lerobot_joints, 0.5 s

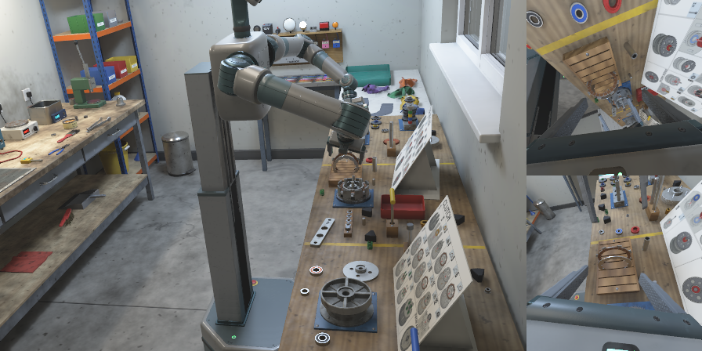R joints 74 20 -115 114 -126 26 32, 413 127 136, -7 68 -72, 96 -15 -24, 121. L joints 60 78 -92 118 112 -39 95, 434 289 180, 7 -67 -74, 97 -12 20, 128. Torso joints 917. Base. Camera 544 -1889 953, -22 89 -40, 98 20 -10
{"right_j1.pos": 74.0, "right_j2.pos": 20.4, "right_j3.pos": -114.9, "right_j4.pos": 113.5, "right_j5.pos": -126.0, "right_j6.pos": 26.4, "right_j7.pos": 32.0, "right_grip.pos": 94, "left_j1.pos": 60.3, "left_j2.pos": 77.8, "left_j3.pos": -92.0, "left_j4.pos": 117.7, "left_j5.pos": 111.8, "left_j6.pos": -39.1, "left_j7.pos": 95.5, "left_grip.pos": 100, "t1.pos": 917.3, "forward.pos": 0.0, "left.pos": 0.0, "turn_left.pos": 0.0}

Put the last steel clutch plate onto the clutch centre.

{"right_j1.pos": 65.7, "right_j2.pos": 17.3, "right_j3.pos": -114.7, "right_j4.pos": 108.8, "right_j5.pos": -144.5, "right_j6.pos": 27.0, "right_j7.pos": 27.2, "right_grip.pos": 94, "left_j1.pos": 54.9, "left_j2.pos": 73.0, "left_j3.pos": -93.4, "left_j4.pos": 107.9, "left_j5.pos": 121.6, "left_j6.pos": -39.4, "left_j7.pos": 93.4, "left_grip.pos": 100, "t1.pos": 918.1, "forward.pos": 0.0, "left.pos": 0.0, "turn_left.pos": 0.0}
